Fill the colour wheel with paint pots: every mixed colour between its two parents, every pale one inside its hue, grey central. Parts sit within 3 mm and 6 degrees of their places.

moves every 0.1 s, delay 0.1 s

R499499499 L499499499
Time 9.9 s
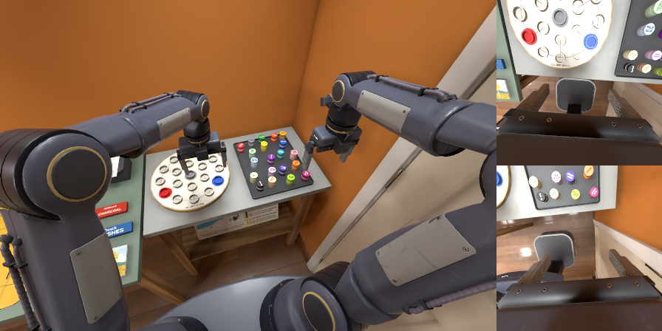C550 R555615348500600500596500527110e569536273 L465631356500600500596500527110e444546285 E484549

R494498489
R486496474
R479494462
R474493454 L500499498
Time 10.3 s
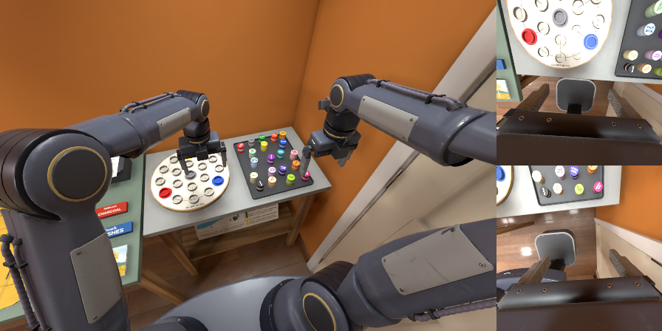C550 R549614338500600500596500526110e573537265 L465631356500600500596500527110e444546285 E484549

R472493452
R473493453
R477494460
R482496468
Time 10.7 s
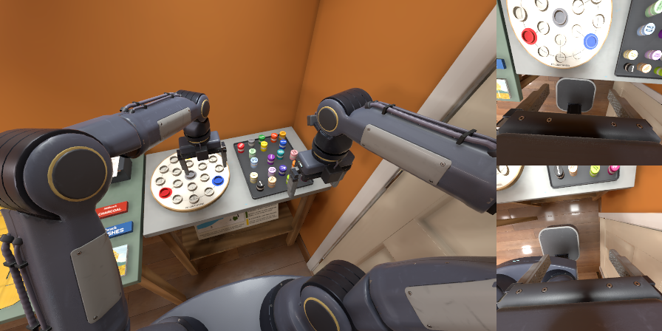C550 R538612319500600501596500527110e580541254 L466631356500600500596500527110e444546285 E484549

R489497480
R495498490
hold
hold
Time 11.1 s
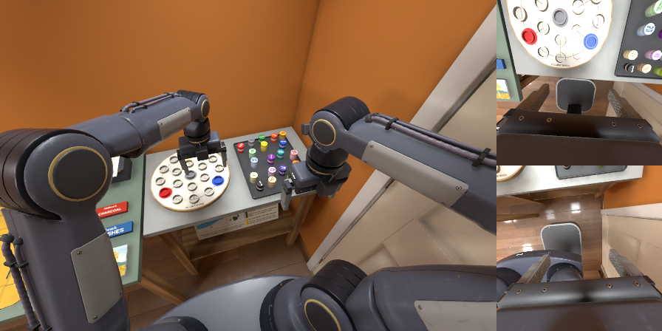C550 R536611314500600500596500527110e582542252 L465631356500600500596500527110e444547285 E484549

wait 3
R498499498
hold
R499499498
hold
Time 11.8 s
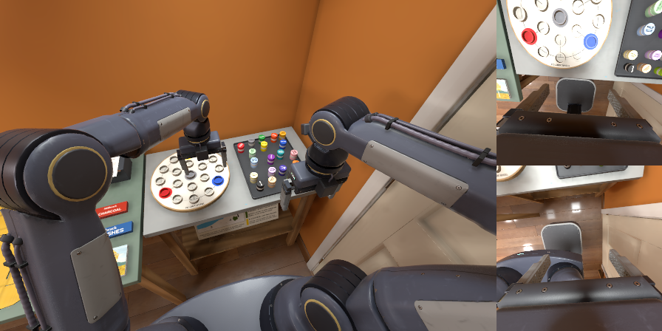C550 R535611314500600500596500527110e582542252 L466631356500600500596500527110e444546285 E484549

hold
B501500499
B507497490
B517493476
B528489460
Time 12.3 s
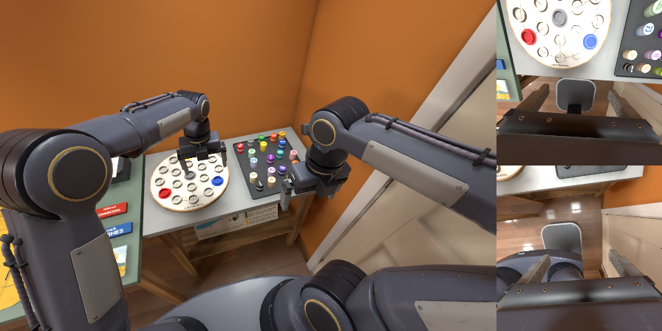C550 R535611314500600500596500527110e582542253 L466631357500600500596500527110e445547288 E484549

B538485447
B544481437
B546479434
B547479432
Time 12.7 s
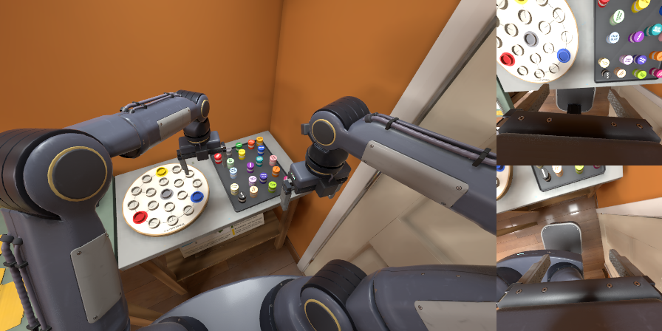C550 R535611314500600500596500527110e583542252 L466631356500600500596500527110e446546290 E484549

B545481435
B539484444
B531487455
B522491469
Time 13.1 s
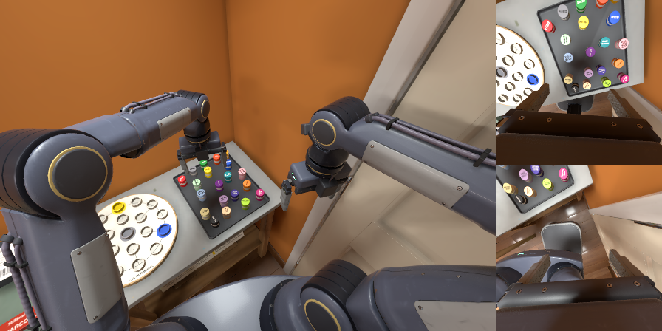C550 R535611313500600499596500527110e582542251 L466631356500600500596500527110e445546286 E484549

B511495484
hold
hold
R499499499
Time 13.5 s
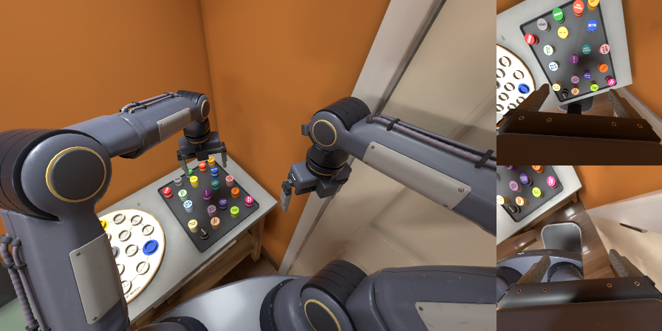C550 R535611313500600500596500527110e582542251 L465631356500600500596500527110e444546284 E484549

hold
hold
hold
hold
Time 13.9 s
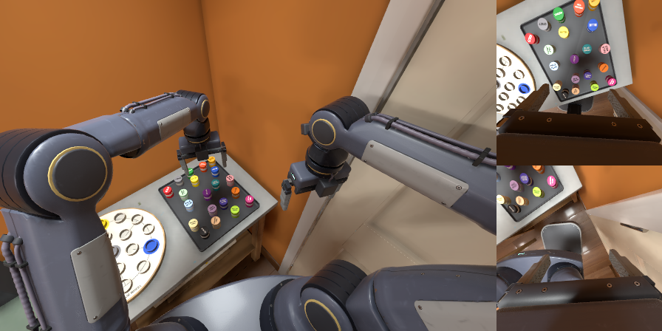C550 R535611314500600500596500527110e582542252 L466631356500600500596500527110e444546285 E484549

E504501
E523505
E554513
E587520
E608525
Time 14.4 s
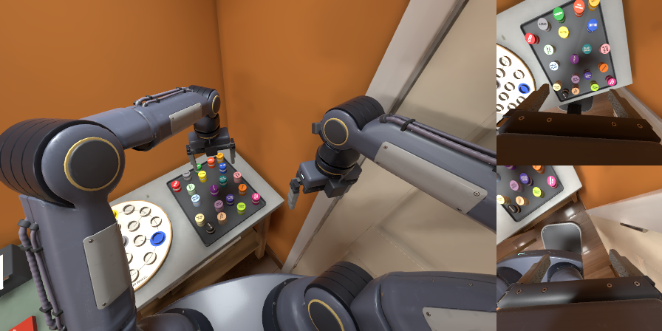C551 R546610309500600500599500514110e584542241 L482630360500600500599500514110e452546292 E492551

E612526
E595522
E563515
hold
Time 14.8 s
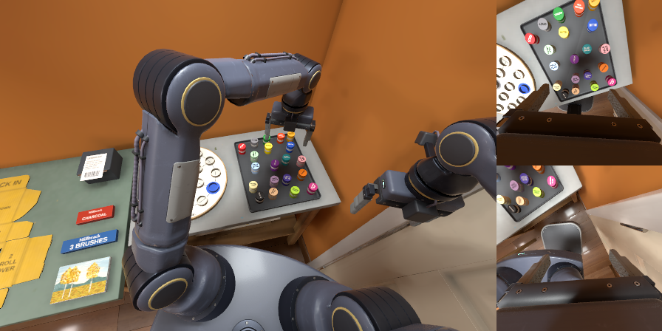C557 R576608282500600500595500469110e580539204 L541628356500600500595500469110e484544308 E518557

hold
hold
hold
hold
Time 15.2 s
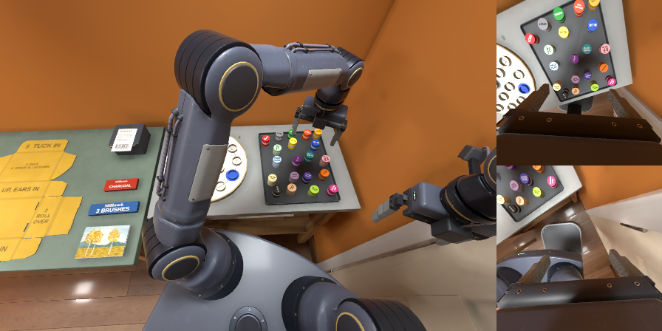C558 R580608276500600500593500462110e578539199 L550628352500600500593500462110e490543310 E522558

hold
L492504508
L483510517500501500460
L475516525500501500460
L471519530500501500460
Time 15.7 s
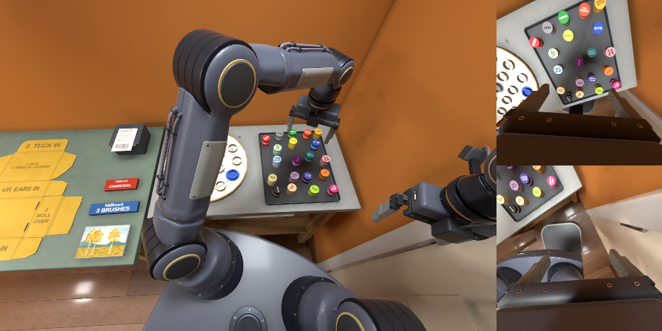C558 R580608277500600500593500462110e578539199 L546631358500600500592500461110e489544312 E522558

L469523533500501500500
L469525533500502500500
L470527533501502500460
L470530533501502499461
